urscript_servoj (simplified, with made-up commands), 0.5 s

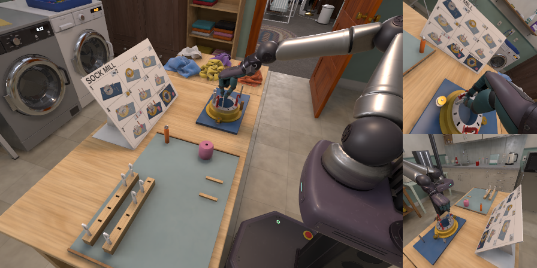R joints 91 63 76 106 -71 30 8, 509 -246 140, 7 2 -100, 100 4 7, 0, tips 15 37 124, 17 51 125, 6 45 63, -10 43 56, -22 42 51. Torso joints 617. Base. Camera 286 516 624, 28 -69 -67, -90 -43 7
servoj([1.5914, 1.0936, 1.3334, 1.8469, -1.2342, 0.5285, 0.1446])
rq_move(255)
set_thumb([0.015, 0.037, 0.124])
set_index([0.017, 0.051, 0.125])
set_middle([0.006, 0.045, 0.063])
set_ring([-0.010, 0.043, 0.056])
set_little([-0.022, 0.042, 0.051])
set_torso([0.617])
set_base([0.000, 0.000, 0.0000])

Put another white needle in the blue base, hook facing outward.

servoj([1.5829, 1.1161, 1.3070, 1.8515, -1.2813, 0.5077, 0.1696])
set_thumb([0.017, 0.048, 0.121])
set_index([0.018, 0.045, 0.123])
set_middle([0.006, 0.044, 0.063])
set_ring([-0.010, 0.042, 0.056])
set_little([-0.021, 0.041, 0.051])
set_base([0.000, 0.000, 0.0004])
